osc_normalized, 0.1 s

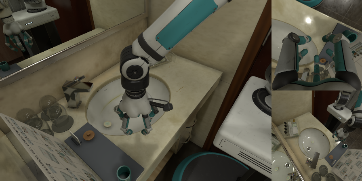R 396 296 927, 1 -1 -100, 55 84 0, 62, tips 0 -39 147, 37 -12 147, 23 32 147, -23 31 147, -37 -12 146. Base. Camera 149 565 1416, 50 -54 -68, -76 -65 -4

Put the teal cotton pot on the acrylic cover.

[-0.068, 0.164, -0.003, 0.001, -0.002, 0.089, 0.22, 0.000, 0.000, 0.000, 0.000, 0.000, 0.000, 0.000, 0.000, 0.000, 0.000, 0.000, 0.000, 0.000, 0.000, 0.000, 0.000, 0.000, 0.000]
